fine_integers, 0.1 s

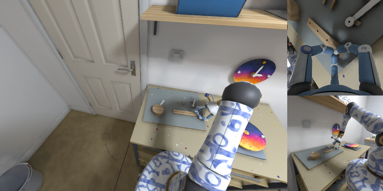R 517 -88 32, -5 61 -79, 7 -79 -61, 12, tips 0 -12 130, 14 6 132, -14 5 132. Base. Camera 16 171 686, 65 17 -74, 25 -97 0
51698,-8778,3162,-24814,-1082,381,1233,0,-1209,12992,1402,605,13158,-1412,546,13163,0,0,0

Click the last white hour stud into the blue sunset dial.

51733,-8875,3035,-24816,-1084,376,0,0,-1212,12986,921,539,12920,-961,529,12891,1,5,1
